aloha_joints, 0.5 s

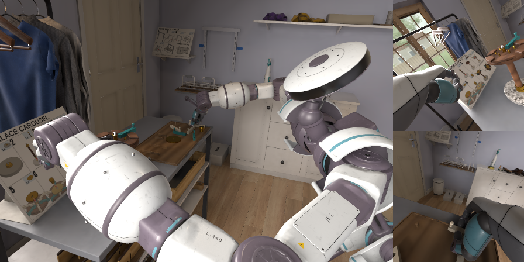R joints 105 99 -80 105 50 -83 131, 547 -817 832, 33 -11 -94, -36 -93 -2, 5, tips 27 39 133, 27 74 136, 9 54 93. L joints 124 50 -70 85 98 -53 -13, 912 202 1064, 24 -23 -94, -66 67 -33, 0, tips 45 -96 117, 40 -136 150, 7 -49 81. Torso joints 289. Base. Camera 539 864 1469, 0 -93 -37, -100 -1 4
[2.164, 0.868, -1.224, 1.484, 1.714, -0.922, -0.226, 0.00, 0.045, -0.096, 0.117, 0.040, -0.136, 0.150, 0.007, -0.049, 0.081, 1.835, 1.729, -1.394, 1.835, 0.865, -1.452, 2.285, 0.04, 0.027, 0.039, 0.133, 0.027, 0.074, 0.136, 0.009, 0.054, 0.093, 0.289, 0.000, 0.000, 0.000]

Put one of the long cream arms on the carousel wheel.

[2.166, 0.867, -1.225, 1.484, 1.713, -0.923, -0.224, 0.00, 0.045, -0.096, 0.117, 0.040, -0.136, 0.149, 0.007, -0.050, 0.081, 1.829, 1.729, -1.401, 1.838, 0.851, -1.447, 2.291, 0.00, 0.025, 0.049, 0.130, 0.029, 0.063, 0.131, 0.009, 0.054, 0.089, 0.288, 0.000, 0.000, 0.000]
